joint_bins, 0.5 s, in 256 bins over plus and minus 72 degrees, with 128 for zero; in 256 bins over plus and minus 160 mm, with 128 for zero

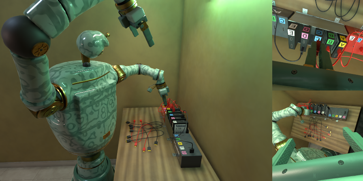R joints 149 23 -86 80 -66 94 -8, 367 21 690, 11 62 -78, 80 -52 -29, 110. L joints -41 84 47 137 105 -105 106, 350 407 249, 24 12 -96, -51 86 -2, 8. Torso joints 334. Base. Camera 645 -542 700, -46 82 -34, 88 48 -2

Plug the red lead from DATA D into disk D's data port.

128 128 128 128 128 128 128 255 112 157 112 119 72 166 146 0 128 128 128 128
